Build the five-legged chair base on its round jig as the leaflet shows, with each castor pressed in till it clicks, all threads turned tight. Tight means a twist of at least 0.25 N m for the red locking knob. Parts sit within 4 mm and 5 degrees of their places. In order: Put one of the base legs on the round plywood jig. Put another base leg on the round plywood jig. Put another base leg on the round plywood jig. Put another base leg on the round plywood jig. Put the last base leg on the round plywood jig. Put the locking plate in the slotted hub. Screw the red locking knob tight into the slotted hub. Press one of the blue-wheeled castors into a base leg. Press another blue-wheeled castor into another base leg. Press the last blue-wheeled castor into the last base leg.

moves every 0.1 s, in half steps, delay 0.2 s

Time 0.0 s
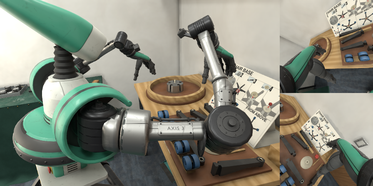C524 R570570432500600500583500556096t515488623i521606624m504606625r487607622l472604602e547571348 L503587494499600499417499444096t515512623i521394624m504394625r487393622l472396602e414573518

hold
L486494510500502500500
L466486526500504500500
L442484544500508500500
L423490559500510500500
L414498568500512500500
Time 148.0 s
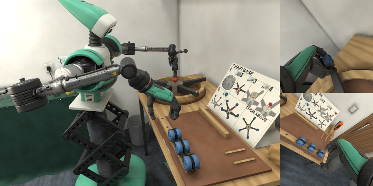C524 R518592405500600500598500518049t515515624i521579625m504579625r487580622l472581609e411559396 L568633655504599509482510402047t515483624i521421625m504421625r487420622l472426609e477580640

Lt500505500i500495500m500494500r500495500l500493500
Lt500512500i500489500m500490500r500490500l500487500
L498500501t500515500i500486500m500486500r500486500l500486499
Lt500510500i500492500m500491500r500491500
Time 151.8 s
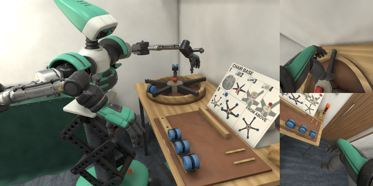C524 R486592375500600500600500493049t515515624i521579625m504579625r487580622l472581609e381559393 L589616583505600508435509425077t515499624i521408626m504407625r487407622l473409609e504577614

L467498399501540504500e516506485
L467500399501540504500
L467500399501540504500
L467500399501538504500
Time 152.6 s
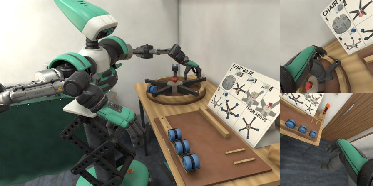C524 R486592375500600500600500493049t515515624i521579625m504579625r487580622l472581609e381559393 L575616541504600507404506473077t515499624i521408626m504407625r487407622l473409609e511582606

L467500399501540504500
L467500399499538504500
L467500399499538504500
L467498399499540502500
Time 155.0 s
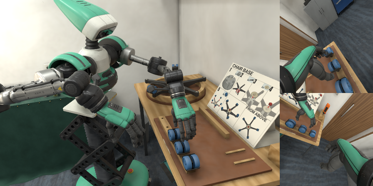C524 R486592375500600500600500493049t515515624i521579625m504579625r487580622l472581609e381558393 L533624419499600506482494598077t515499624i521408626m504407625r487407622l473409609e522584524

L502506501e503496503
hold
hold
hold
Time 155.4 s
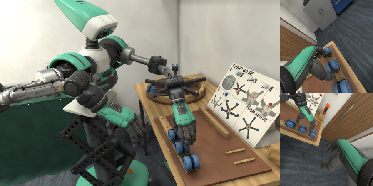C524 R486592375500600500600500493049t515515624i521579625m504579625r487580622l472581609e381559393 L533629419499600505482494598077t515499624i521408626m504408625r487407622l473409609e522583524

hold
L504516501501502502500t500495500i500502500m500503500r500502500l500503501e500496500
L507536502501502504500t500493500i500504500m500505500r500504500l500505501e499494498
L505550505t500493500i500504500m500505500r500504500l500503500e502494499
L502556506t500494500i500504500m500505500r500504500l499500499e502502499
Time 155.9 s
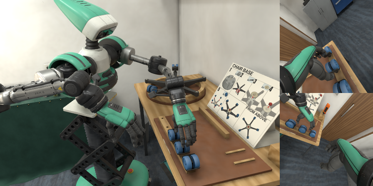C524 R486592375500600500600500493049t515515624i521579625m504579625r487580622l472581609e381559393 L534630419498600505482494598075t515498624i521408626m504408625r487407622l473411609e522583524

L499552504t500494500i500504500m500505500r500505500l499498498
L499540502500500500500t500494500i500504500m500505500
L499522502i500504500m500505500r500505500l499493498
L501508502t500496500i500505500m500505500r500505500
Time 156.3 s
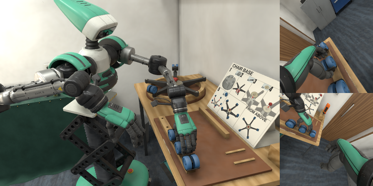C524 R486592375500600500600500493049t515515624i521579625m504579625r487580622l472581609e381559393 L534641420497600506483494598060t515490624i521414626m504415625r487413622l473416611e522583524

Lt500501500i500505500m500505500r500505500
Li500505500m500505500r500505500
Li500505500m499500500r500505500
Li500505500m500499500r500505500
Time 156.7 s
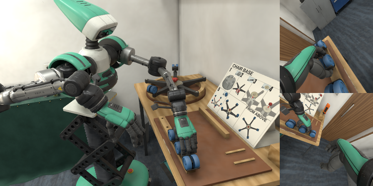C524 R486592375500600500600500493049t515515624i521579625m504579625r487580622l472581609e381559393 L534644420497600506483494598051t515486624i521420626m504421625r487419622l472409609e522585524

Lt500492500m500502500r500505500l500501500
Lt500490500
Lt500489499i500505499m500504499r500502499l500501500
Lt500489499i500507499m500504499r500503499l500502501
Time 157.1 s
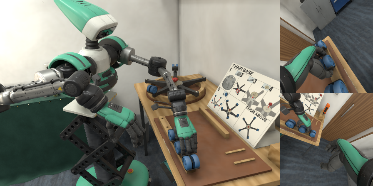C524 R486592375500600500600500493049t515515624i521579625m504579625r487580622l472581609e381559393 L534644420497600506483494598050t515487624i521423626m504422625r487424622l472410609e522585524

L500494500t500488499m500505499
L500468500t500486498i500508499r501502500
L501438504t500485498l501499500
L504412515t500484497i500509498m500505499r500503499
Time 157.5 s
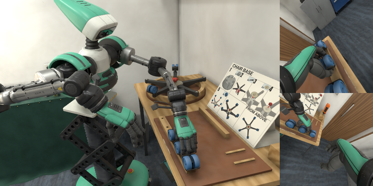C524 R486592375500600500600500493049t515515624i521579625m504579625r487580622l472581609e381559393 L534644420497600506483494598048t516486624i521423626m504423625r487424622l472411609e522585524

L508404529500498500500e523454531
L519412553500496500500t500482497i499510498
L529430573500494500500
L537456591500494500500t500480497i500511499m501506499
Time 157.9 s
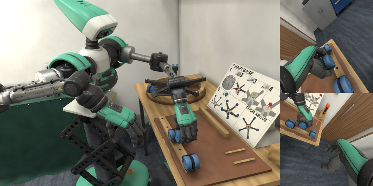C524 R486592375500600500600500493049t515515624i521579625m504579625r487580622l472581609e381559393 L535628423497600506482494598047t516485624i521424625m504424625r487424622l473412610e525578528

L541478599500494500500t500478496
L542492602500492500500e514498598
L542498604500492500500t500476495i499513497e507498598
L542500604500492500500e500500596
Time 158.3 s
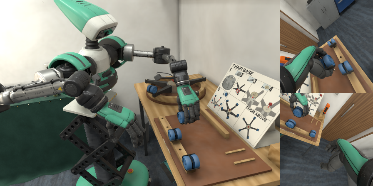C524 R486592375500600500600500493049t515515624i521579625m504579625r487580622l472581609e381558393 L543618440498600505478495597046t516485624i521424626m504424625r487424621l473412610e531574546

L540502603499492502500t500474494i500514497m500507498r501504500e493504593
L540500603499492502500e487502591
L542500604500492500500t500472494i500515497m500508498r501505499e481500587
L542500604500494500500e476498584
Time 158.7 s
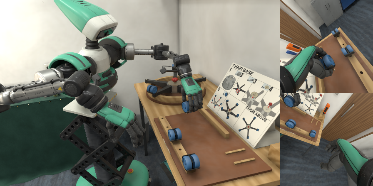C524 R486592375500600500600500493049t515515624i521579625m504579625r487580622l472581609e381559393 L551618461498600504472496596046t515484624i521424625m504424625r487424622l473412610e532574566

L542500602500494500500t501470493i499516497m500509498e473498579
L542500602500492500500t501469492e470494575
L542498602500492500500t501468492i499517497
L542498602500492500500t501467491i500518496r500505499
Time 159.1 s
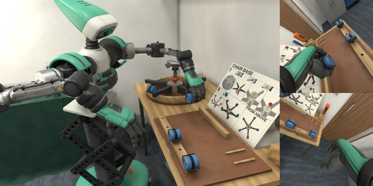C524 R486592375500600500600500493049t515515624i521579625m504579625r487580622l472581609e381559393 L561618483498600503467497594046t515484624i521424625m504424625r488424622l473412610e527574584

L541498601498492501500
L541500601498492501500t501465490i500519496m500510498r500506499l499499500
L540500603500494500500
L542498602499494498500t502463489i499520495m500511497
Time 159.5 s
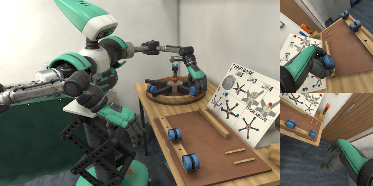C524 R486592375500600500600500493049t515515624i521579625m504579625r487580622l472581609e381559393 L570618504498600501461498592045t515484624i521424625m504424625r487424622l473412610e519574598

L541500601499492498500t502462488i499521495
L538506595500492500500
L535514586500494500500t502460487i500522494m501512497r501507499e476494524
L525524559500496500500e484496515
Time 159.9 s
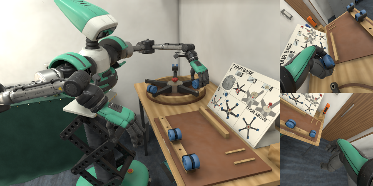C524 R486592375500600500600500493049t515515624i521579625m504579625r487580622l472581609e381559393 L579618526499600500457499590045t516484624i521424625m504424625r487424622l472411609e512573608

L513528532t502458486i499523494e493500506
L503524512t502457485i499524494m500513497l500501500
L501512504500498500500
L500504500
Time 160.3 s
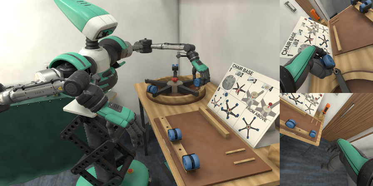C524 R486592375500600500600500493049t515515624i521579625m504579625r487580622l472581609e381559393 L584623539499600500454500589045t515484624i521424625m504424625r488424622l472411609e509572611

Lt502457484l500502500
hold
hold
hold
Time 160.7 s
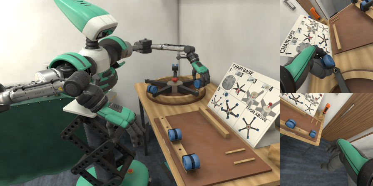C524 R486592375500600500600500493049t515515624i521579625m504579625r487580622l472581609e381559393 L584625539499600500453500588045t515483624i521424625m504424625r488424622l472413609e508573611

Li499525493r501508498l500501500
L499498498
hold
L499498498
Ll500501500
hold
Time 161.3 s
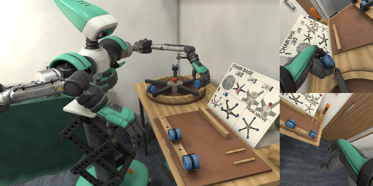C524 R486592375500600500600500493049t515515624i521579625m504579625r487580622l472581609e381559393 L584625539499600500453500588045t516483624i521424625m504424625r488424622l472415610e509573611

hold
L499502502498504501500
L499506504
L499508504496506501500
L499508504496506501500
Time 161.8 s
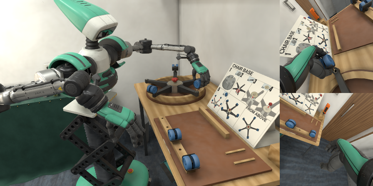C524 R486592375500600500600500493049t515515624i521579625m504579625r487580622l472581609e381559393 L584625539499600499455500589045t516483624i521424625m504424625r488424622l472417610e509573611

L499510502
L499514502
L500520500
L500522500
